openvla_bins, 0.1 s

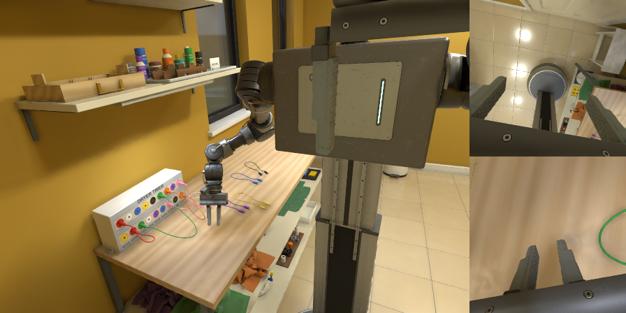R -86 272 1103, 1 100 -8, -99 2 15, 27. L 127 -8 192, 8 92 38, -85 -13 51, 110. Base. Camera 717, -8 -92 -38

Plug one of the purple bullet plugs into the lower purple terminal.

141 120 144 126 101 117 62 128 128 128 128 128 128 255 128 128 128
